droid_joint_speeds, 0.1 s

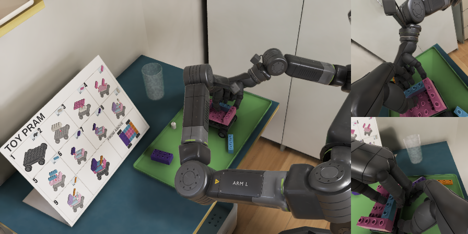R joints 25 38 -26 114 55 -57 59, 477 -104 40, -3 77 -64, 99 -5 -10, 51, tips 17 12 125, 23 79 126, 6 76 125, -10 40 66, -21 39 59. L joints 69 12 -59 86 77 -76 -20, 473 -77 82, -2 -2 -100, -12 99 -2, 25, tips 15 -27 124, 24 -67 125, 7 -67 126, -10 -39 64, -21 -39 59. Torso joints 265. Base. Camera -26 767 1034, 44 -54 -71, -82 -57 -8

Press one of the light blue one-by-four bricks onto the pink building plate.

[0.00, 0.00, 0.00, 0.00, 0.00, 0.00, 0.00, 0.52, -0.008, 0.020, 0.001, 0.000, 0.000, 0.000, 0.000, 0.000, 0.000, 0.000, 0.000, 0.000, 0.000, 0.000, 0.000, 0.14, -0.01, 0.10, -0.05, 0.29, -0.23, -0.29, 0.74, 0.000, 0.000, 0.000, 0.000, 0.000, 0.000, 0.000, 0.000, 0.000, 0.001, -0.003, 0.012, 0.000, 0.000, 0.000, 0.000, 0.000, 0.000, 0.00]
